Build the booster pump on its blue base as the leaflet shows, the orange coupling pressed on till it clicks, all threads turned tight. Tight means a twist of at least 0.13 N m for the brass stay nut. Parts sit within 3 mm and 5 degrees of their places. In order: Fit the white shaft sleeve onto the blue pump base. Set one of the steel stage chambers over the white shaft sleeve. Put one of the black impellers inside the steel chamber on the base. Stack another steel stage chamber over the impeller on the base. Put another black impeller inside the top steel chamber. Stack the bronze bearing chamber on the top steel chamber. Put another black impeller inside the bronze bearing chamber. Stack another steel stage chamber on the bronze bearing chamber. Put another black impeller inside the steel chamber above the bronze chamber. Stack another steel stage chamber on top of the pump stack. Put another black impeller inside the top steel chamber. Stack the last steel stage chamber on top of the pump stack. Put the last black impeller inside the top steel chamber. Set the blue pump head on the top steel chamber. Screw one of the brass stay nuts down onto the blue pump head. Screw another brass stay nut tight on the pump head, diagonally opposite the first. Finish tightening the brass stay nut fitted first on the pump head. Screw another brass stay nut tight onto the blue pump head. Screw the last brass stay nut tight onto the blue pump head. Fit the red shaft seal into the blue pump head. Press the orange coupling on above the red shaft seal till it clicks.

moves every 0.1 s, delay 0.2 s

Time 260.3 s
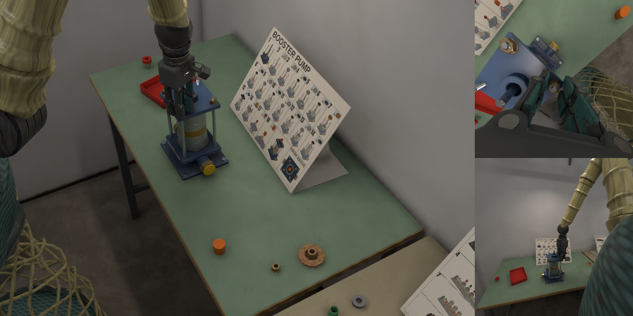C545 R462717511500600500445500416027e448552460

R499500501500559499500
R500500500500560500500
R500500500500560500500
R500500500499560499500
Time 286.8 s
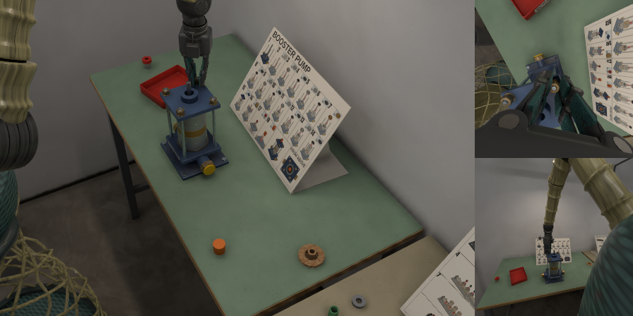C545 R472717543499600500595501467016e406565506

hold
hold
R500498500499474500511
R500498500500450500500
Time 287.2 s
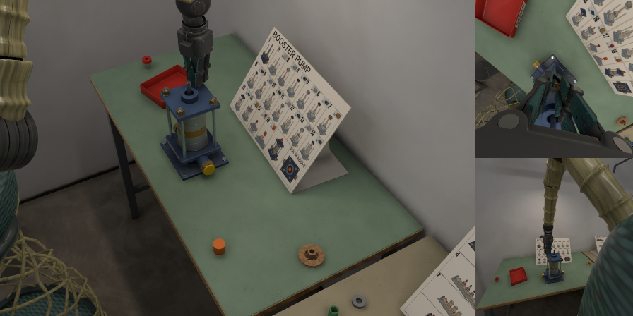C545 R472717543500600501585500448015e404566508

R500498499500440501500e541486469
R500500498500439501500
R500500500501439500500
R499500501501440500500
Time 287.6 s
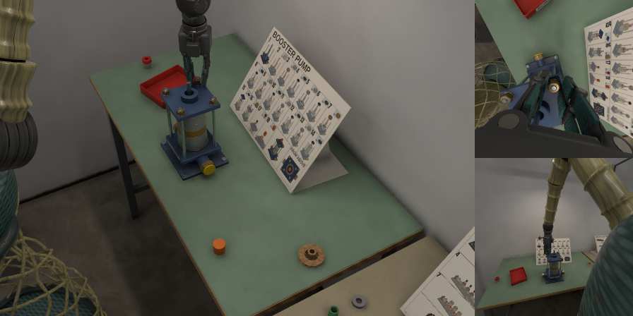C545 R472716543500600500599500515027e418562497

R499500500500440500500e539497472
R500500499500440501500
R500500499500440501500
R500500500500440500500
